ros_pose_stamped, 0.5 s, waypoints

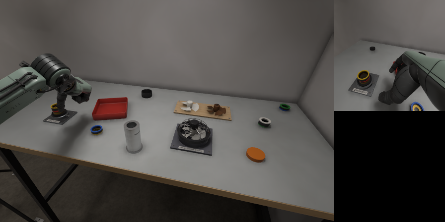R 511 32 967, 2 49 -87, 100 -3 1, 47, tips 20 11 149, 20 101 150, 8 53 89, -13 48 79. Base. Camera 61 -514 1312, 80 25 -54, 30 -95 1
pose: {position: {x: 0.5112, y: 0.0318, z: 0.9669}, orientation: {x: -0.693, y: -0.675, z: -0.183, w: 0.174}}
gripper: {position: 0.0473}
thumb: {thumb_x: 0.0199, thumb_y: 0.0106, thumb_z: 0.1489}
index: {index_x: 0.0196, index_y: 0.1014, index_z: 0.1500}
middle: {middle_x: 0.0078, middle_y: 0.0527, middle_z: 0.0889}
ring: {ring_x: -0.0134, ring_y: 0.0483, ring_z: 0.0795}
base: {forward: 0.0000, left: 0.0000, turn_left: 0.000}

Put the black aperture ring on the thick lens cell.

pose: {position: {x: 0.4839, y: -0.1208, z: 0.9285}, orientation: {x: -0.733, y: -0.635, z: -0.185, w: 0.159}}
gripper: {position: 0.0469}
thumb: {thumb_x: 0.0199, thumb_y: 0.0114, thumb_z: 0.1489}
index: {index_x: 0.0196, index_y: 0.1016, index_z: 0.1500}
middle: {middle_x: 0.0078, middle_y: 0.0529, middle_z: 0.0890}
ring: {ring_x: -0.0134, ring_y: 0.0483, ring_z: 0.0797}
base: {forward: -0.0003, left: 0.0000, turn_left: 0.000}
